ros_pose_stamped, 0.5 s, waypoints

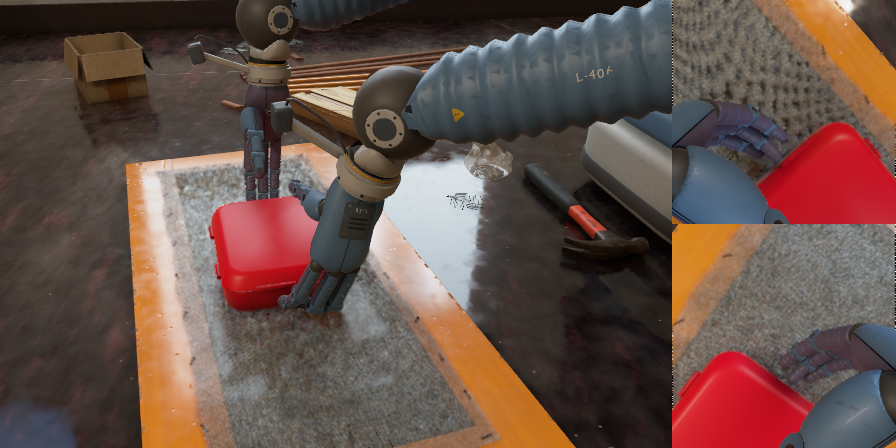R 867 12 109, 6 70 -71, 3 -71 -70, 116, tips 15 -27 139, 23 108 143, 5 100 144, -11 112 137. L 832 183 115, 32 -77 -55, -12 -61 78, 116, tips 15 27 139, 23 -110 142, 6 -97 144, -10 -112 138. Camera 883 828 500, -14 -86 -49, -99 15 0
right_pose: {position: {x: 0.8673, y: 0.0124, z: 0.1086}, orientation: {x: -0.924, y: -0.004, z: -0.033, w: 0.380}}
right_gripper: {position: 0.1162}
right_thumb: {thumb_x: 0.0150, thumb_y: -0.0272, thumb_z: 0.1386}
right_index: {index_x: 0.0227, index_y: 0.1084, index_z: 0.1430}
right_middle: {middle_x: 0.0051, middle_y: 0.0995, middle_z: 0.1437}
right_ring: {ring_x: -0.0107, ring_y: 0.1115, ring_z: 0.1374}
left_pose: {position: {x: 0.8321, y: 0.1826, z: 0.1149}, orientation: {x: 0.881, y: 0.018, z: 0.173, w: 0.439}}
left_gripper: {position: 0.1155}
left_thumb: {thumb_x: 0.0150, thumb_y: 0.0272, thumb_z: 0.1386}
left_index: {index_x: 0.0231, index_y: -0.1100, index_z: 0.1421}
left_middle: {middle_x: 0.0058, middle_y: -0.0965, middle_z: 0.1438}
left_ring: {ring_x: -0.0104, ring_y: -0.1120, ring_z: 0.1377}

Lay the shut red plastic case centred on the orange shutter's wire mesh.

right_pose: {position: {x: 0.8482, y: -0.0026, z: 0.2014}, orientation: {x: -0.923, y: -0.003, z: -0.034, w: 0.384}}
right_thumb: {thumb_x: 0.0150, thumb_y: -0.0270, thumb_z: 0.1387}
right_index: {index_x: 0.0226, index_y: 0.1100, index_z: 0.1425}
right_middle: {middle_x: 0.0062, middle_y: 0.1101, middle_z: 0.1420}
right_ring: {ring_x: -0.0107, ring_y: 0.1115, ring_z: 0.1372}
left_pose: {position: {x: 0.8110, y: 0.1932, z: 0.2081}, orientation: {x: 0.881, y: 0.019, z: 0.172, w: 0.440}}
left_gripper: {position: 0.1162}
left_thumb: {thumb_x: 0.0151, thumb_y: 0.0268, thumb_z: 0.1388}
left_index: {index_x: 0.0230, index_y: -0.1106, index_z: 0.1424}
left_middle: {middle_x: 0.0060, middle_y: -0.1096, middle_z: 0.1427}
left_ring: {ring_x: -0.0106, ring_y: -0.1115, ring_z: 0.1375}
